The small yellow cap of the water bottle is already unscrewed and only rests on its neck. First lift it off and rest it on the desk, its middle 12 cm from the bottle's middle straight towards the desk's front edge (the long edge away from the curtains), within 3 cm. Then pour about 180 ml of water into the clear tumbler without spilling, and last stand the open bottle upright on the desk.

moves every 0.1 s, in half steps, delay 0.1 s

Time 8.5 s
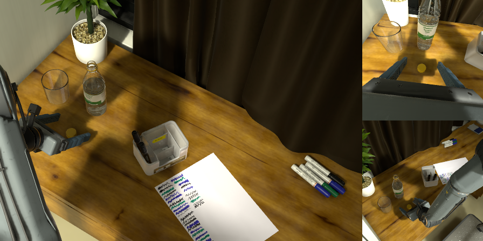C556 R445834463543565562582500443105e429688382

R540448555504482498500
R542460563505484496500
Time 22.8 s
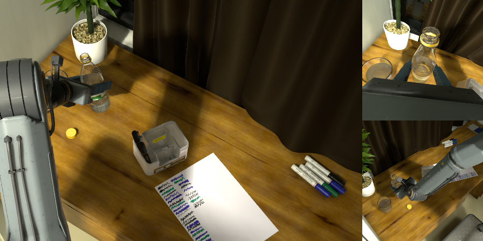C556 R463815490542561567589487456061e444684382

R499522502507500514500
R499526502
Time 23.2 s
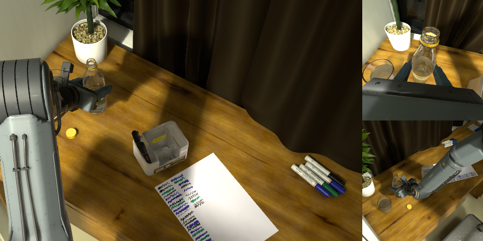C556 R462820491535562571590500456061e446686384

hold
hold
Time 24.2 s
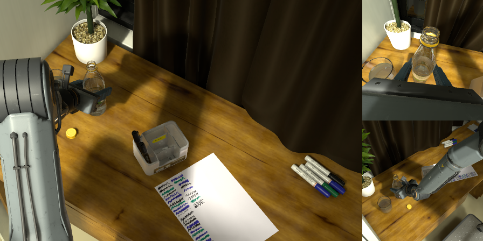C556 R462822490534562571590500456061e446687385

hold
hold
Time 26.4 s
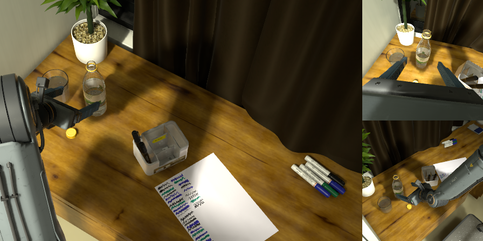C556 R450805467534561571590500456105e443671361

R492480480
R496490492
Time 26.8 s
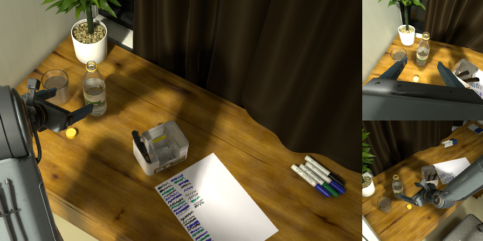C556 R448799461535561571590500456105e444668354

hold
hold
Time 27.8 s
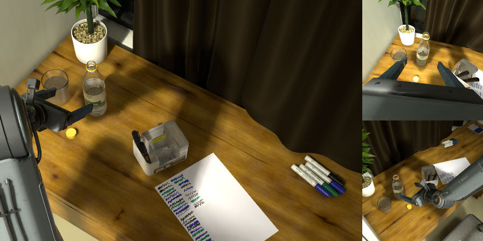C556 R448799461535561571590500456105e444668354

hold
hold
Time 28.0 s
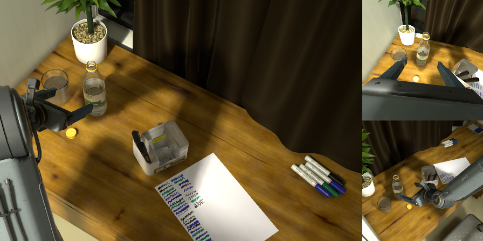C556 R448799461535561571590500456105e444668354

hold
hold
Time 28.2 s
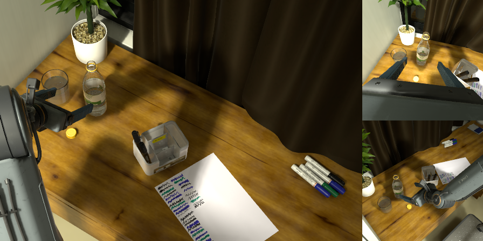C556 R448799461535561571590500456105e444668354

done
